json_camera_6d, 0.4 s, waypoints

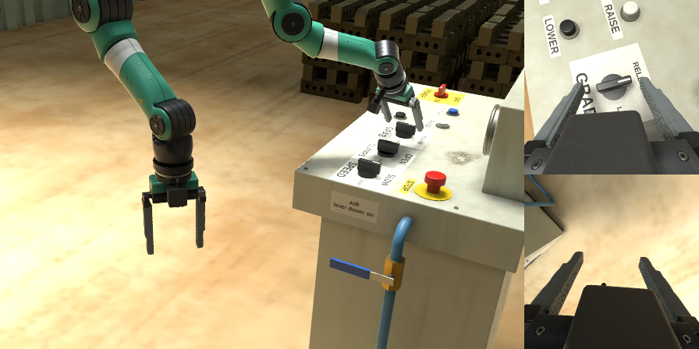R -161 128 1133, -4 90 43, -95 10 -30, 80. L 366 -136 1585, 35 54 76, 76 30 -57, 80. Base. Camera 1541, 4 -90 -43
{"right": {"position": [-0.161, 0.128, 1.133], "rotation": [0.308, 0.425, -0.851, -0.950, 0.097, -0.296], "gripper": 0.080}, "left": {"position": [0.366, -0.136, 1.585], "rotation": [0.539, -0.785, 0.304, 0.764, 0.305, -0.569], "gripper": 0.080}, "base": [0.000, 0.000, 0.000]}

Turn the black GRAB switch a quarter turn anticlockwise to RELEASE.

{"right": {"position": [-0.161, 0.128, 1.133], "rotation": [0.308, 0.425, -0.851, -0.950, 0.098, -0.295], "gripper": 0.080}, "left": {"position": [0.296, -0.177, 1.571], "rotation": [0.694, -0.717, 0.056, 0.477, 0.401, -0.782], "gripper": 0.080}, "base": [0.000, 0.000, 0.000]}
